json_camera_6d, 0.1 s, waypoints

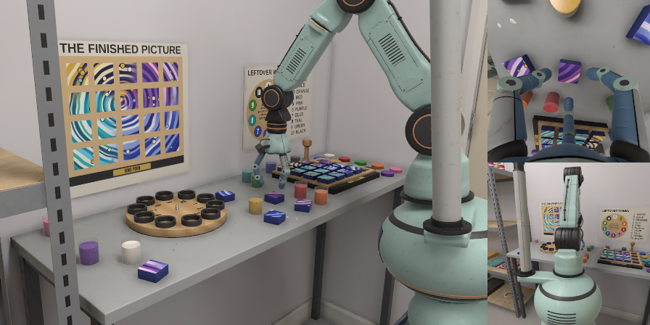R 94 55 1309, -1 97 24, -43 -23 87, 62, tips 0 -39 147, 34 20 146, -34 19 147. Base. Camera 1297, 2 -97 -25
{"arm": {"position": [0.094, 0.055, 1.309], "rotation": [-0.903, 0.094, -0.419, -0.430, -0.226, 0.874], "gripper": 0.062, "thumb": [0.000, -0.039, 0.147], "index": [0.034, 0.020, 0.146], "middle": [-0.034, 0.019, 0.147]}, "base": [0.000, 0.000, 0.000]}

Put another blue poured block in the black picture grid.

{"arm": {"position": [0.094, 0.057, 1.306], "rotation": [-0.999, -0.003, -0.050, -0.047, -0.242, 0.969], "gripper": 0.062, "thumb": [0.000, -0.038, 0.146], "index": [0.034, 0.020, 0.146], "middle": [-0.034, 0.019, 0.147]}, "base": [0.000, 0.000, 0.000]}
